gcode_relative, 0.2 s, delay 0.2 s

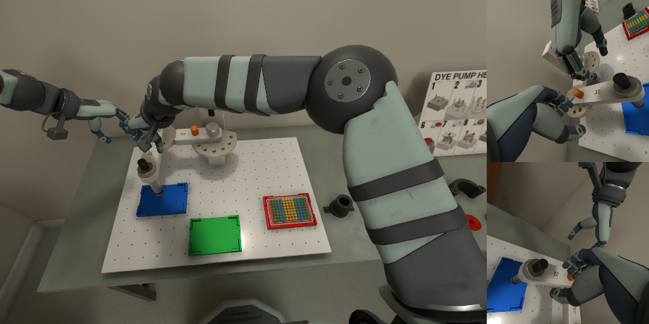R 516 180 230, 1 2 -100, 56 83 2, 39, tips 12 14 104, 19 65 105, 3 66 105, -10 64 102. L 566 274 228, 0 0 -100, -65 76 0, 37, tips 13 -15 104, 17 -64 105, 3 -65 105, -11 -65 102. Base. Head -6 53. Camera 128 -4 652, 60 -7 -80, -11 -99 0

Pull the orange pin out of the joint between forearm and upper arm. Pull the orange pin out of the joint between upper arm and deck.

T1 G91 G1 X31.9 Y-30.5 Z-3.6 A-0.9 B-0.6 C-2.5 S38.8
T2 G91 G1 X8.7 Y-20.2 Z-3.5 A-0.5 B0.2 C-4.1 S37.6
T2 M100 (middle) 0.0 1.0 0.3
